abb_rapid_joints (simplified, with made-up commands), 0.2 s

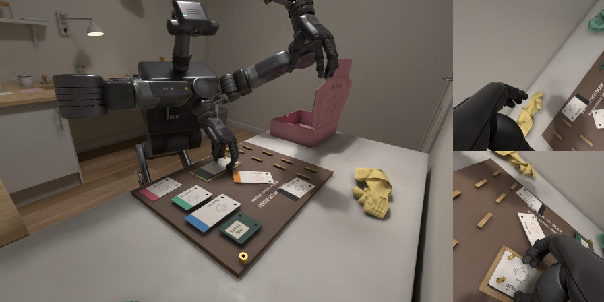R joints 119 21 -92 127 61 -85 89, 448 20 791, 1 -1 -100, 95 32 1, 43, tips 14 17 124, 23 73 125, 6 76 125, -10 42 57, -22 41 52. L joints 148 45 -85 94 93 -97 50, 542 209 1067, 0 0 -100, -100 0 0, 96, tips 15 12 123, 21 -106 124, 4 -106 125, -13 -107 122, -28 -104 102. Torso joints 94. Camera 1016 -289 1121, -79 44 -42, 47 88 4
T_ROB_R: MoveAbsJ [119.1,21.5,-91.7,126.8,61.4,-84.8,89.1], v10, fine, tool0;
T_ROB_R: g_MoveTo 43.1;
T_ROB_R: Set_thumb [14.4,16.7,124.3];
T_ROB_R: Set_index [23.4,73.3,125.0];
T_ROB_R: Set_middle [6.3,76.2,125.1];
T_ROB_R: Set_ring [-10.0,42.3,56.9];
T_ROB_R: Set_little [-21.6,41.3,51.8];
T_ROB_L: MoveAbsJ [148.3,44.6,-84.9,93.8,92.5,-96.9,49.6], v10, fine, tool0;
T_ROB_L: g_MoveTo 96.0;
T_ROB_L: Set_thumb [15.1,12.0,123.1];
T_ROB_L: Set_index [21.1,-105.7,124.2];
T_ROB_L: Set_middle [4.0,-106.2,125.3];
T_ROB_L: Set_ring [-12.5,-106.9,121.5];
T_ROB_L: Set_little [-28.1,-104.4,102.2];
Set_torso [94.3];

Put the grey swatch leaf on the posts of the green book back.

T_ROB_R: g_MoveTo 49.6;
T_ROB_R: Set_thumb [15.4,13.7,124.3];
T_ROB_R: Set_index [23.5,79.3,125.0];
T_ROB_R: Set_middle [6.3,80.2,125.1];
T_ROB_R: Set_ring [-10.0,40.3,65.9];
T_ROB_R: Set_little [-21.6,39.3,56.8];
